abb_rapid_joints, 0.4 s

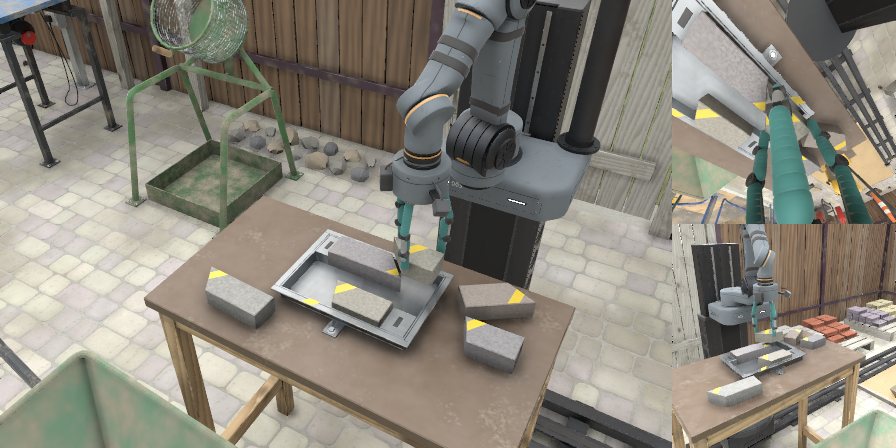R joints -11 28 -8 147 -12 49 61, 380 -19 95, -1 1 -100, -100 1 1, 80. Torso joints 674. Camera 1208 308 853, -67 -41 -62, -51 86 -2
MoveAbsJ [-10.8,27.6,-8.4,146.6,-12.4,49.2,60.5], vmax, fine, tool0;
g_MoveTo 79.8;
Set_torso [673.9];

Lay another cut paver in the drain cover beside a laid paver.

MoveAbsJ [-13.9,32.9,-7.3,146.1,-12.1,48.3,58.5], vmax, fine, tool0;
g_MoveTo 71.0;
Set_torso [672.8];
